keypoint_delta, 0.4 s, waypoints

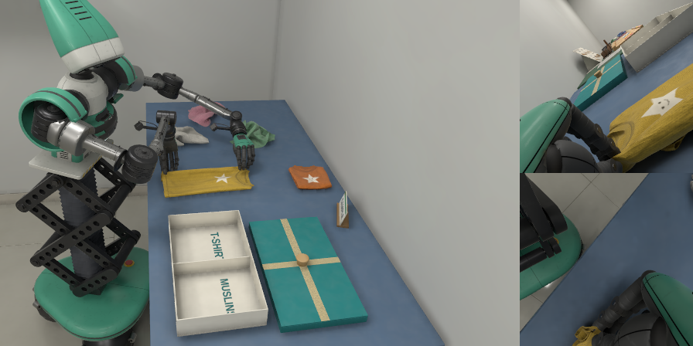R -306 954 1534, 13 84 -53, -21 54 81, 0, tips 15 38 125, 21 53 126, 5 53 127, -13 47 122, -28 49 109. L -12 957 1606, 13 87 -47, -23 49 84, 0, tips 16 -38 125, 22 -52 126, 7 -53 126, -13 -47 122, -28 -49 110. Base. Camera 990, 4 52 85, 100 -7 0

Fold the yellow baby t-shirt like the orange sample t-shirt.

R499501502498507510498505511t507544474i498473487m499486492r500500500l500500500 L500502506497503505497503504t505457475i496528486m498513493r500500500l500500500 B500500500
